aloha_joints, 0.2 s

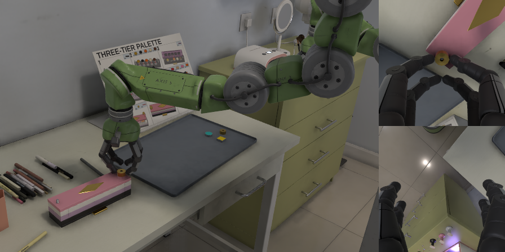R joints 10 -38 95 51 128 138 65, 436 -259 203, 0 0 -100, 60 80 0, 126, tips 18 -74 147, 18 74 147, -18 74 147, -18 -74 147. L joints 36 -1 56 37 40 -110 -132, 464 455 71, 4 -5 -100, 67 74 -1, 23, tips 19 19 146, 18 -20 147, -18 -8 143, -18 9 143. Torso joints 755. Base. Camera -418 964 695, 69 -57 -44, -61 -79 6
[0.628, -0.026, 0.972, 0.642, 0.690, -1.924, -2.310, 0.18, 0.019, 0.019, 0.146, 0.018, -0.020, 0.147, -0.018, -0.008, 0.143, -0.018, 0.009, 0.143, 0.176, -0.656, 1.653, 0.883, 2.233, 2.403, 1.129, 1.00, 0.018, -0.074, 0.147, 0.018, 0.074, 0.147, -0.018, 0.074, 0.147, -0.018, -0.074, 0.147, 0.755, 0.000, 0.000, 0.000]

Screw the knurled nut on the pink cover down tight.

[0.627, -0.042, 1.014, 0.602, 0.638, -1.856, -1.856, 0.24, 0.019, 0.022, 0.146, 0.018, -0.024, 0.147, -0.018, -0.019, 0.146, -0.018, 0.020, 0.146, 0.176, -0.657, 1.653, 0.884, 2.233, 2.403, 1.129, 1.00, 0.018, -0.074, 0.147, 0.018, 0.074, 0.147, -0.018, 0.074, 0.147, -0.018, -0.074, 0.147, 0.755, 0.000, 0.000, 0.000]
